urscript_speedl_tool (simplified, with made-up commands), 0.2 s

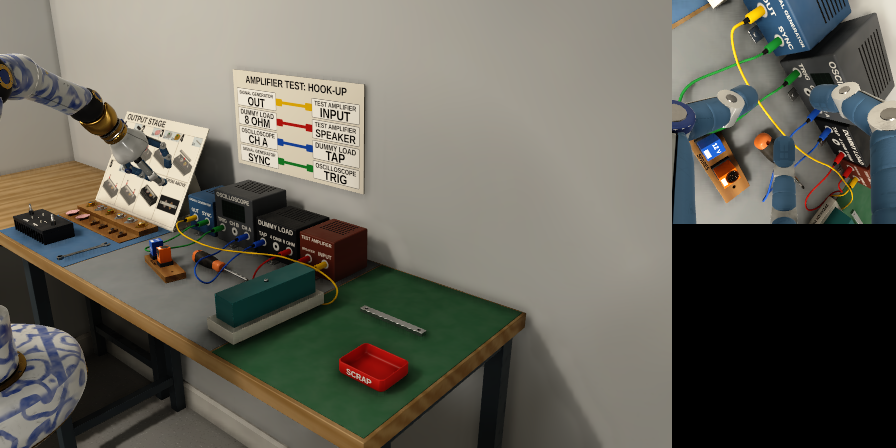R -437 424 1492, 43 76 49, 90 -32 -29, 44, tips 0 -30 147, 26 15 147, -26 15 147. Base. Camera 631, 0 35 94, 100 1 0

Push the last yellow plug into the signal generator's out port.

speedl(in_tool([-0.003, 0.000, -0.005, 0.01, -0.02, -0.02]), a=5)
rq_move(176)
set_thumb([0.000, 0.000, 0.000])
set_index([0.000, 0.000, 0.000])
set_middle([0.000, 0.000, 0.000])
set_base([0.000, 0.000, 0.00])
